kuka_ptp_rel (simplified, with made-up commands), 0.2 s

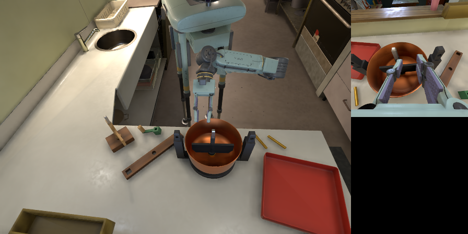R joints -43 104 52 128 107 89 -63, 681 -194 1108, 77 -30 -56, -38 -92 -4, 34. Torso joints 586. Base. Camera 1110 -326 1672, -63 4 -77, 21 97 -12

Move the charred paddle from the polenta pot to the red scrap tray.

PTP_REL {A1 -3.70, A2 -1.16, A3 1.54, A4 1.23, A5 4.74, A6 -3.35, A7 -1.89}
SET_torso({t1 -1.7})
